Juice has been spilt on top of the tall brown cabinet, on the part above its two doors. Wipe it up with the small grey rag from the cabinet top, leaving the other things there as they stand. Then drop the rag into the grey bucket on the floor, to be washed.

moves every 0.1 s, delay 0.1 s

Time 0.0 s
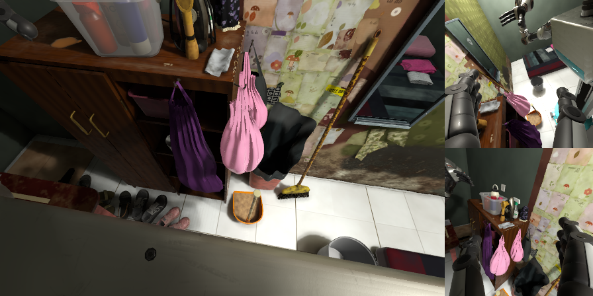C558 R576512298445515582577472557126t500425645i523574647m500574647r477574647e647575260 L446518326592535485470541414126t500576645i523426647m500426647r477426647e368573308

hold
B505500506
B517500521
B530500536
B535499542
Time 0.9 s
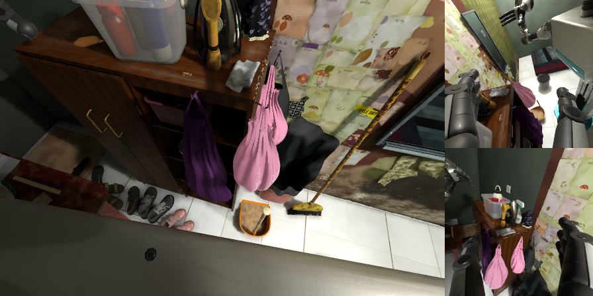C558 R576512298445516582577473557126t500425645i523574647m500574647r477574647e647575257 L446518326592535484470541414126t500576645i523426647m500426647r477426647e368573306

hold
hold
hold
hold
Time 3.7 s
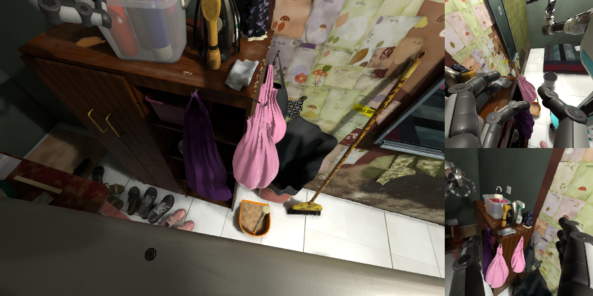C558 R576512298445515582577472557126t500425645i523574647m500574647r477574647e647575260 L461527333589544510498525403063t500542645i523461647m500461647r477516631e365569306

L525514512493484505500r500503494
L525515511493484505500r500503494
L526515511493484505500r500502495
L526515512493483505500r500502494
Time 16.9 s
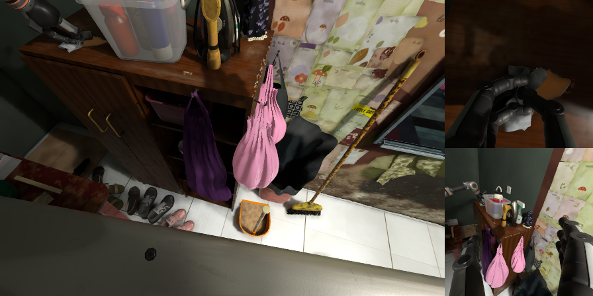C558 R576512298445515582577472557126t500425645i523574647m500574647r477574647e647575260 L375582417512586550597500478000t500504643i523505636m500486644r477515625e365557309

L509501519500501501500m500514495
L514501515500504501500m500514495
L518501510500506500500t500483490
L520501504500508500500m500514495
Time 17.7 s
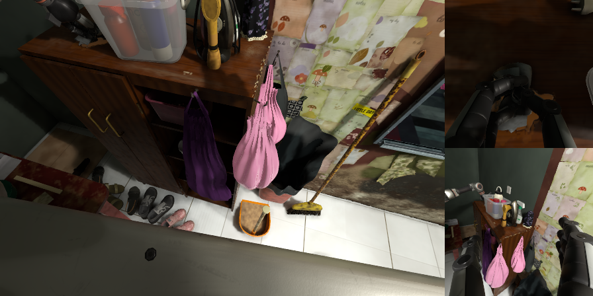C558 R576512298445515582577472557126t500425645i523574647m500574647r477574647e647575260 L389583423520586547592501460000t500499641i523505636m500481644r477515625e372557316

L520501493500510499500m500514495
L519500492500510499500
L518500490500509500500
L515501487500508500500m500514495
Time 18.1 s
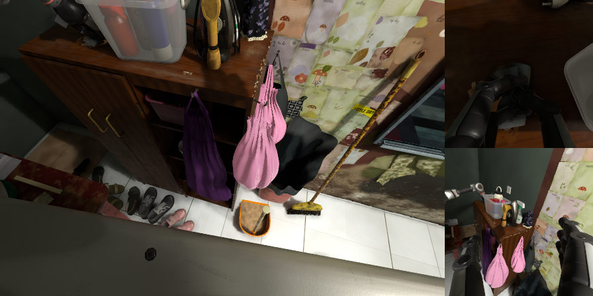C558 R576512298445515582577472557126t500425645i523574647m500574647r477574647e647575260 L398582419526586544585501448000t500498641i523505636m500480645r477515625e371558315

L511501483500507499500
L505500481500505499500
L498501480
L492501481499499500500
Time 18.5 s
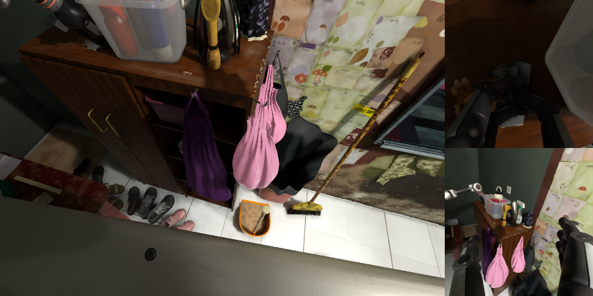C558 R576512298445515582577472557126t500425645i523574647m500574647r477574647e647575260 L401583411530585543581501442000t500497640i523505636m500479645r477515625e366560310

L487501484499497500500
L483500490499495499500
L480501495500493499500
L479501500500491500500
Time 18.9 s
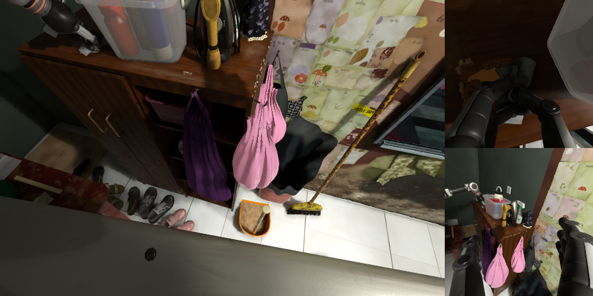C558 R576512298445515582577472557126t500425645i523574647m500574647r477574647e647575260 L394583406527586544585500448000t500497640i523505636m500479645r477515625e361559304

L478500503500490500500
L479500506500491500500
L480501507500491500500
L482501509500491500500
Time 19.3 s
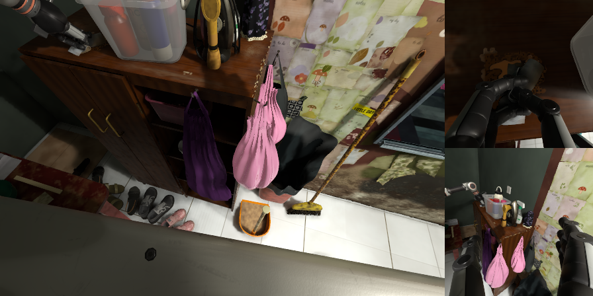C558 R576512298445515582577472557126t500425645i523574647m500574647r477574647e647575260 L385583408520586547592500460000t500496640i523505636m500479645r477515625e360558302

L483500510500491500500
L485501513500491500500
L488501516500492500500
L495500518
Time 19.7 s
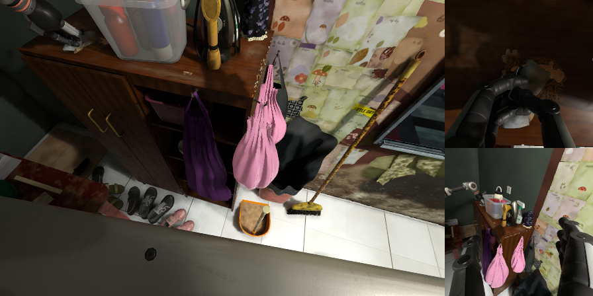C558 R576512298445515582577472557126t500425645i523574647m500574647r477574647e647575260 L378583414515586549596500472000t500496640i523505636m500479645r477515624e363558306

L503501519
L510501517500502501500
L514500513500504501500
L518500507500506500500
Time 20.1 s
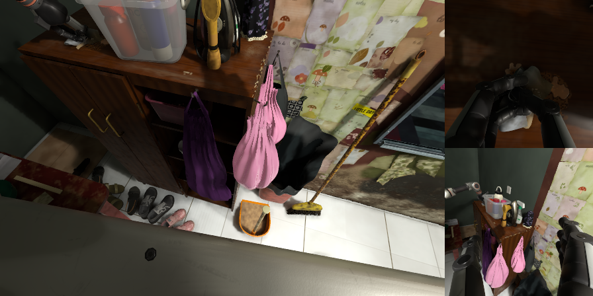C558 R576512298445515582577472557126t500425645i523574647m500574647r477574647e647575260 L381583420515586549595500470000t500496640i523505636m500479645r477515625e368557313

L519501501500508500500
L519501497501509500500
L518500495500509500500
L518500492500508500500
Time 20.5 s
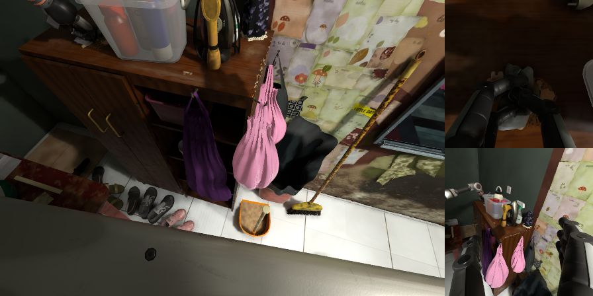C558 R576512298445515582577472557126t500425645i523574647m500574647r477574647e647575260 L390583420521586547591501458000t500496640i523505636m500479645r477515625e370558314

L517501491500508499500
L512500488500507499500
L507500486500505500500
L503501490500503500500
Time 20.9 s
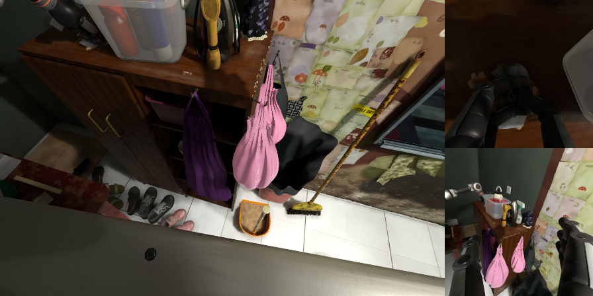C558 R576512298445515582577472557126t500425645i523574647m500574647r477574647e647575260 L395583414525586545586501450000t500496640i523505636m500479645r477515625e367559311

hold
hold
hold
L500500500
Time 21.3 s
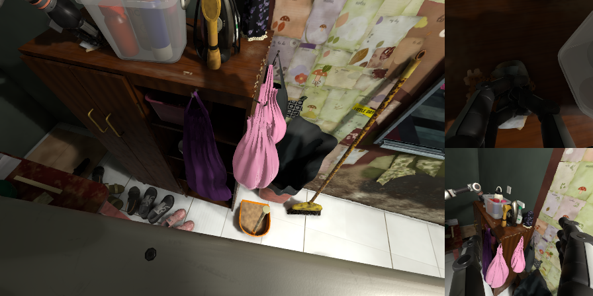C558 R576512298445515582577472557126t500425645i523574647m500574647r477574647e647575260 L395583414526586545586501449000t500496640i523505636m500479645r477515625e366559310

L499500499
L494501494499499499500
L489502490499498499500
L485502492500495500500
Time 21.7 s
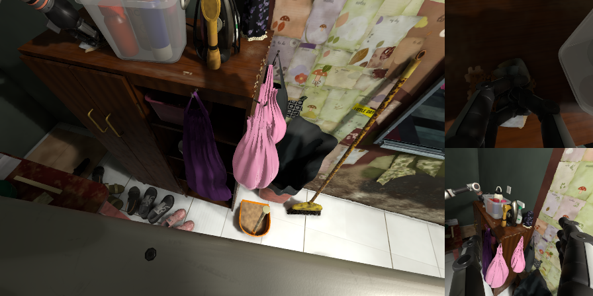C558 R576512298445515582577472557126t500425645i523574647m500574647r477574647e647575260 L393583411526586544587500450000t500496640i523505636m500479645r477515625e364559308

L482502497500493500500
L482502502499492500500
L483502506499492500500
L485503509500493500500
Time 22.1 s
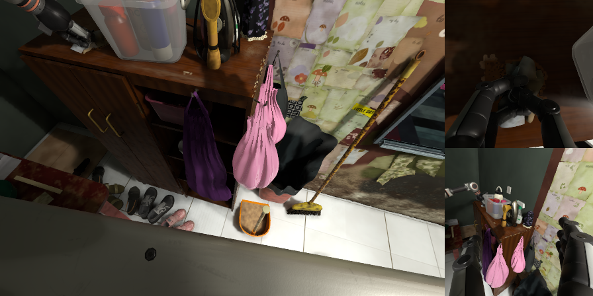C558 R576512298445515582577472557126t500425645i523574647m500574647r477574647e647575260 L386583412521586547592500460000t500496640i523505636m500479645r477515625e363559306

L488503511500494500500
L495502513
L502503514
L509503510500502500500
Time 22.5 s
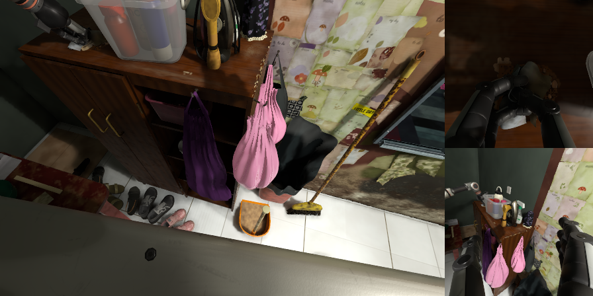C558 R576512298445515582577472557126t500425645i523574647m500574647r477574647e647575260 L384583416519586548594500465000t500496640i523505636m500479644r477515625e366558310

L513503506500505500500
L515503502500506500500
L515503500500507500500
L515503497499507500500
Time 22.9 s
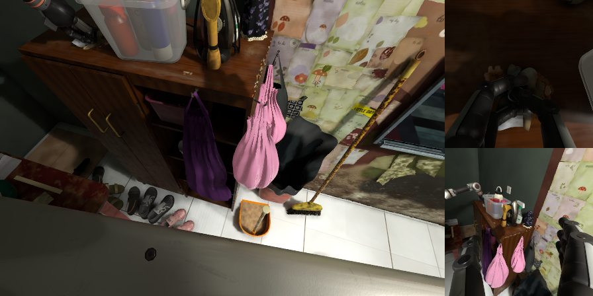C558 R576512298445515582577472557126t500425645i523574647m500574647r477574647e647575260 L389583417522586547590500457000t500496640i523505636m500478644r477515625e367558312

L515503493499507500500
L511503489500506499500
L505503485500504499500
L497503484499501499500
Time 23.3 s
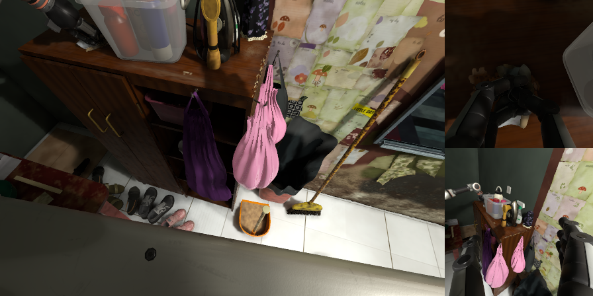C558 R576512298445515582577472557126t500425645i523574647m500574647r477574647e647575260 L394583412526585545587501450000t500496640i523505636m500478644r477515625e365559309

L489503486499498500500
L483502492499494500500
L479502498499492499500
L477503502499490499500
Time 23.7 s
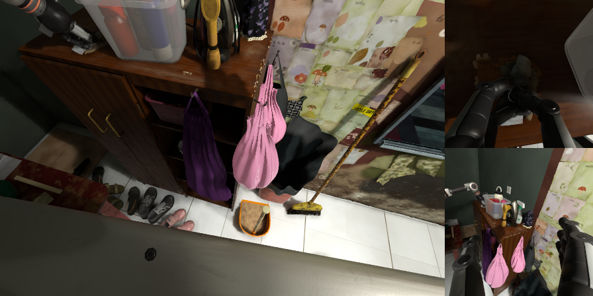C558 R576512298445515582577472557126t500425645i523574647m500574647r477574647e647575260 L388583409523586547590500456000t500496640i523505636m500478644r477515625e361559304

L476503504499489500500
L476503508500489500500m500516495
L477503512500490500500
L481503517499490500500
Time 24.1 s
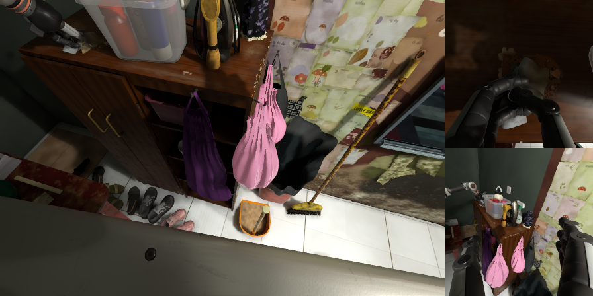C558 R576512298445515582577472557126t500425645i523574647m500574647r477574647e647575260 L378583412516586549596500470000t500496640i523505636m500478644r477515625e361558305

L486503522499491500500
L496503526500495500500
L505503526
L514503521500503501500
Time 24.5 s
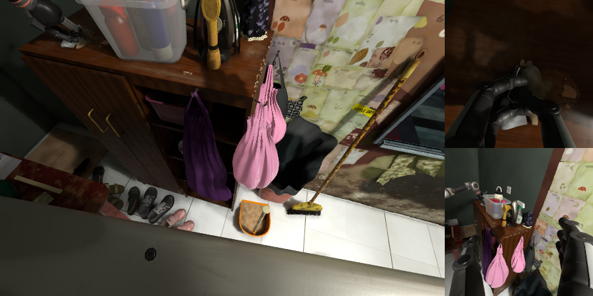C558 R576512298445515582577472557126t500425645i523574647m500574647r477574647e647575260 L376583421512586550598499478000t500496639i523505636m500478644r477515625e368556313

L521503514500507501500
L526503507500510500500
L527503501500512499500
L527503497500512499500
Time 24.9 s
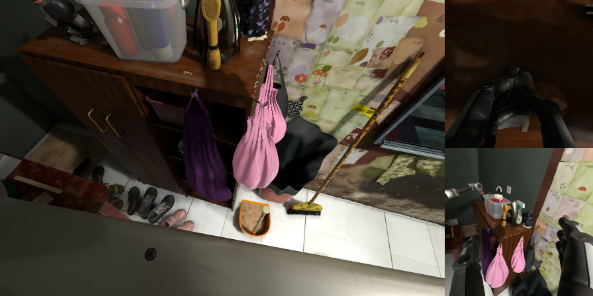C558 R576512298445515582577472557126t500425645i523574647m500574647r477574647e647575260 L386583424518586548594500465000t500496639i523505636m500478644r477515625e372557317

L527503495500512500500
L527503492500513500500
L526502490499513499500
L523502487499512499500
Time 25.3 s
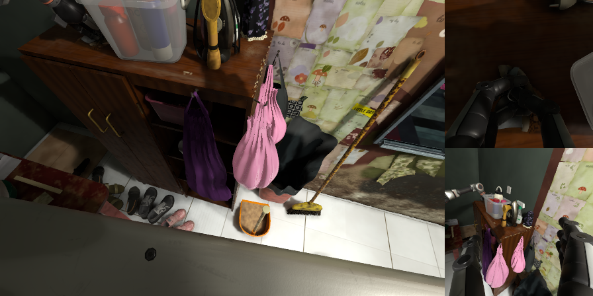C558 R576512298445515582577472557126t500425645i523574647m500574647r477574647e647575260 L397583420526586544586500449000t500496639i523505636m500478644r477515625e372559316

L520503483499511499500
L512503477499507500500
L503502474
L494502475
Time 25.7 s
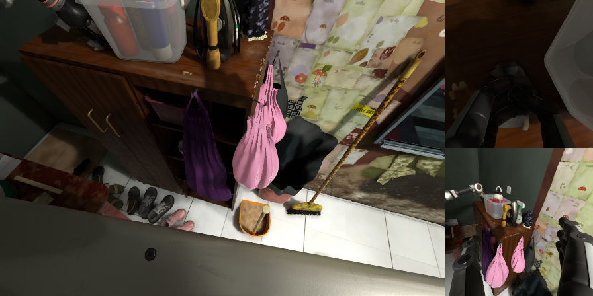C558 R576512298445515582577472557126t500425645i523574647m500574647r477574647e647575260 L402583411530586542581501441000t500496639i523505636m500478644r477515625e367560311

L486502478499499499500
L480502485499495499500
L475502492499492499500
L473502498500490499500
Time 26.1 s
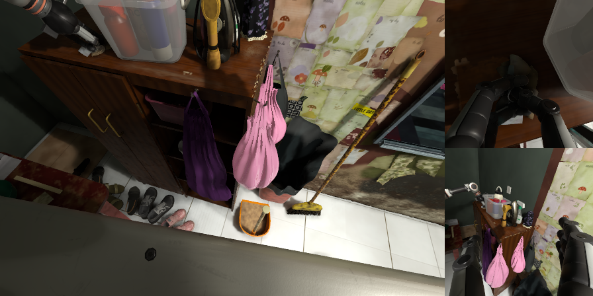C558 R576512298445515582577472557126t500425645i523574647m500574647r477574647e647575260 L394583405528586543584500446000t500496640i523505636m500478644r477515625e361560303

L473502503500488500500
L473502507499487500500
L473502509499487500500
L475503511500488500500
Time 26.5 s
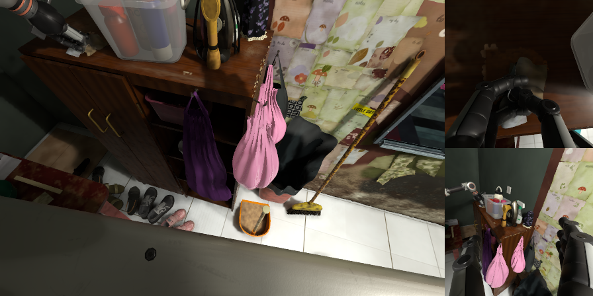C558 R576512298445515582577472557126t500425645i523574647m500574647r477574647e647575260 L383583407520586547593499462000t500496639i523505636m500478644r477515625e359559301

L477503514500489500500
L480503517500490500500
L484503520500491500500
L490503522500494501500
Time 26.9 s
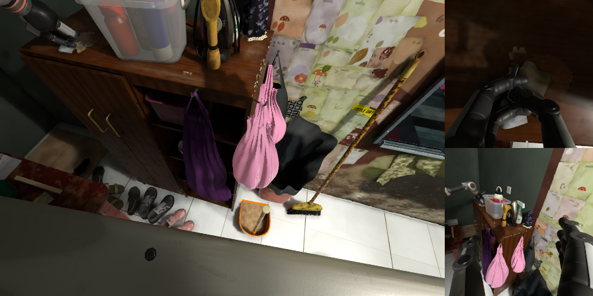C558 R576512298445515582577472557126t500425645i523574647m500574647r477574647e647575260 L375583413513586550597499476000t500496639i523505636m500478644r477515625e362558306

L495503521500497501500
L504503516500500500500
L511503510500502500500
L515503503500504500500
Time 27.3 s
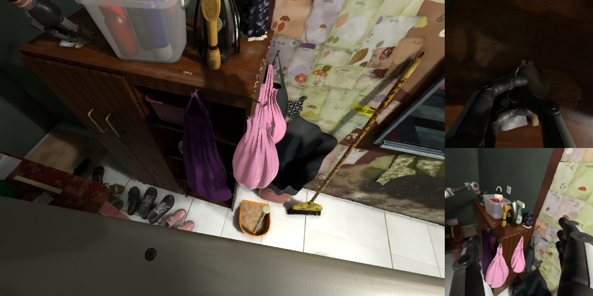C558 R576512298445515582577472557126t500425645i523574647m500574647r477574647e647575260 L376583419512586550597500477000t500496639i523505636m500478644r477515625e367557311

L516503497500507500500
L516503495500508500500
L517502495500508500500
L517502496499507499500
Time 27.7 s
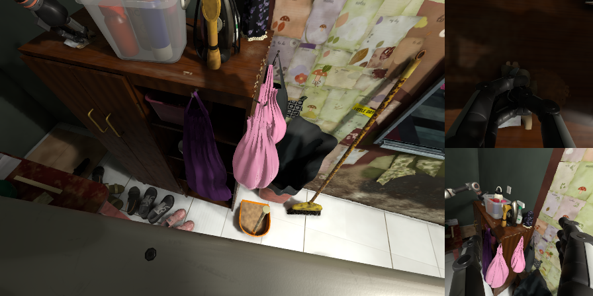C558 R576512298445515582577472557126t500425645i523574647m500574647r477574647e647575260 L382583417517586549594501467000t500496639i523505636m500478644r477515625e366558310

L517502496499507499500
L517503496499508499500
L516502496500508500500
L516502496500508500500
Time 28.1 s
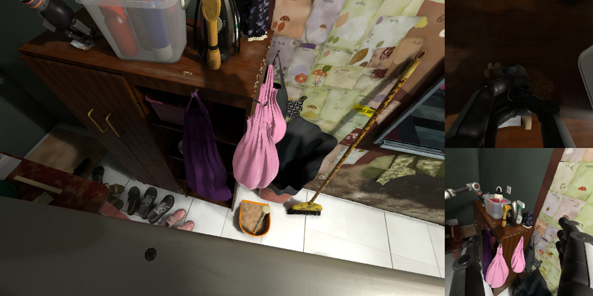C558 R576512298445515582577472557126t500425645i523574647m500574647r477574647e647575260 L389583415522586547590500457000t500496639i523505636m500478644r477515625e366559310

L516502496499508499500
L516502495499507499500
L516502495500507499500
L514503494500507500500
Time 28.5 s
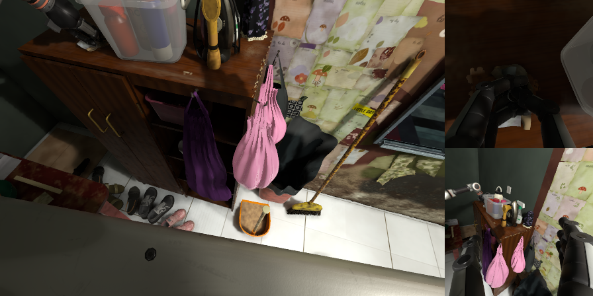C558 R576512298445515582577472557126t500425645i523574647m500574647r477574647e647575260 L396583413527586544585500448000t500496639i523505636m500478644r477515625e366560310

L512502494499506500500
L508502496499504499500
hold
hold
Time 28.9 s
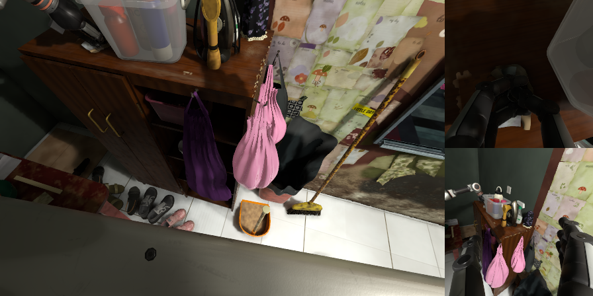C558 R576512298445515582577472557126t500425645i523574647m500574647r477574647e647575260 L399583411530586542582500443000t500496639i523505636m500478644r477515625e366560310

hold
L499491498
L497479493
L492469486500498500500
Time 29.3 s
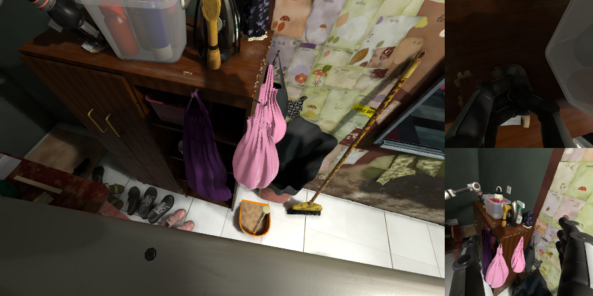C558 R576512298445515582577472557126t500425645i523574647m500574647r477574647e647575260 L398578410530586542582500443000t500496639i523505636m500478644r477515625e366559309

L485466478501497500500
L478469471502496499500
L473475467501495498500
L470481465501495498500
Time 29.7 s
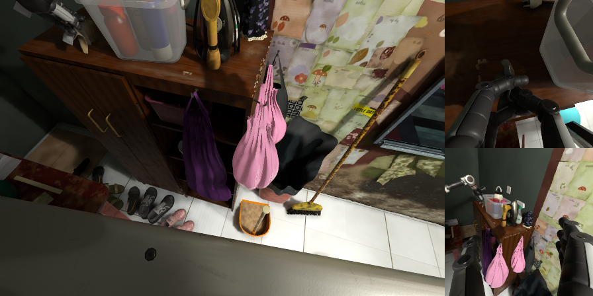C558 R576512298445515582577472557126t500425645i523574647m500574647r477574647e647575260 L389565398528585546585500448000t500496639i523505636m500478644r477515625e358554300

L470484465502494499500
L471486466502494499500
L474487468501495499500
L479489474501496499500
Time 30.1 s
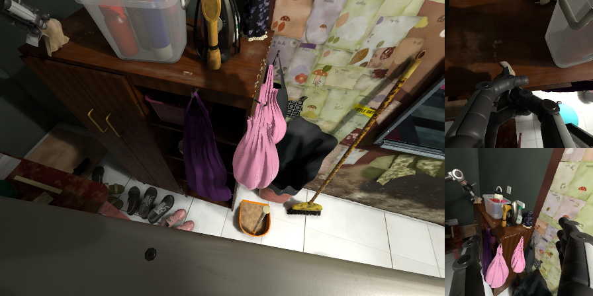C558 R576512298445515582577472557126t500425645i523574647m500574647r477574647e647575260 L377559384525583551590500456000t500496639i523505636m500478645r477515625e349549282

L485493482501497499500
L492497492
L497500498
hold
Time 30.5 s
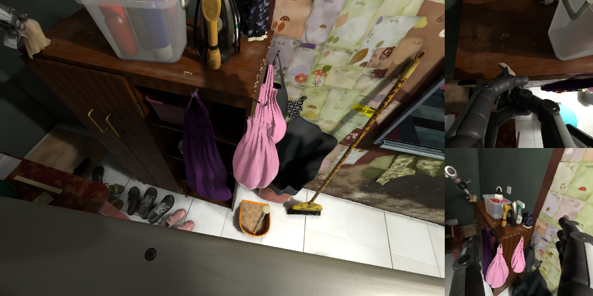C558 R576512298445515582577472557126t500425645i523574647m500574647r477574647e647575260 L373557379524582552591500458000t500496639i523505636m500478645r477515625e346547275

hold
hold
hold
hold
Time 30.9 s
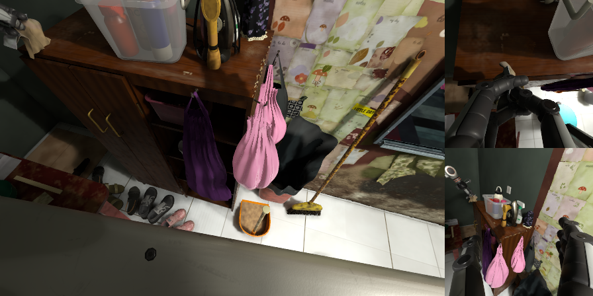C558 R576512298445515582577472557126t500425645i523574647m500574647r477574647e647575260 L373557379524582552591500458000t500496639i523505636m500478645r477515625e346547275

hold
hold
hold
hold
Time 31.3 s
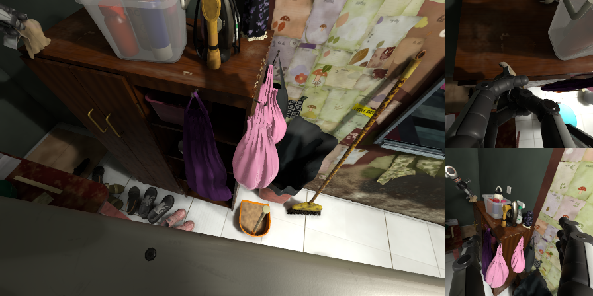C558 R576512298445515582577472557126t500425645i523574647m500574647r477574647e647575260 L373557379524582552591500458000t500496639i523505636m500478645r477515625e346547275

hold
hold
hold
hold
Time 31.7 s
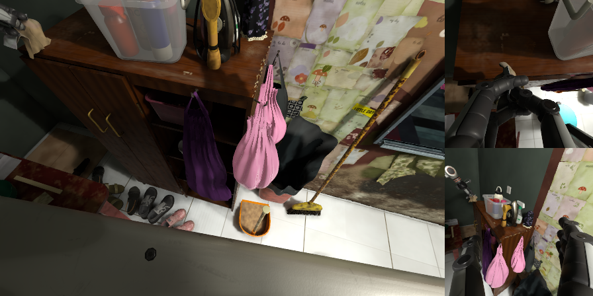C558 R576512298445515582577472557126t500425645i523574647m500574647r477574647e647575260 L373557379524582552591500458000t500496639i523505636m500478645r477515625e346547275

hold
hold
hold
hold
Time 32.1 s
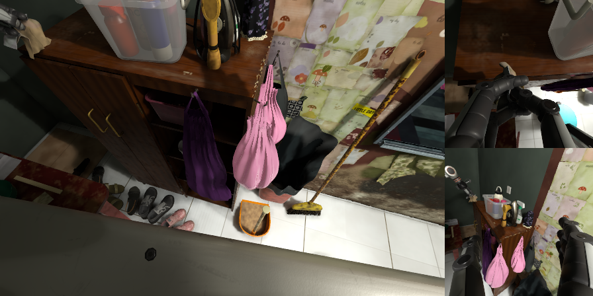C558 R576512298445515582577472557126t500425645i523574647m500574647r477574647e647575260 L373557379524582552591500458000t500496639i523505636m500478645r477515625e346547275

hold
hold
hold
hold
